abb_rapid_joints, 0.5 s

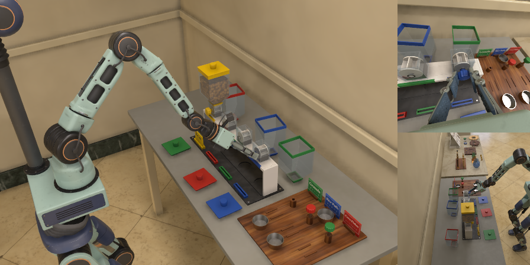R joints -15 43 -22 116 2 -22 -5, 659 -86 925, 71 -22 -67, -1 -95 30, 29. Torso joints 391. Base. Camera -31 -1219 1945, 32 76 -57, 90 -44 -8
MoveAbsJ [-15.3,42.7,-22.5,115.8,2.4,-21.7,-4.8], vmax, fine, tool0;
g_MoveTo 29.4;
Set_torso [391.1];
Set_base [0.0,0.0,0.0];

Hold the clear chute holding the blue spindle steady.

MoveAbsJ [-15.1,43.4,-22.3,115.2,2.4,-22.0,-4.6], vmax, fine, tool0;
g_MoveTo 49.6;
Set_base [-0.1,0.0,0.0];
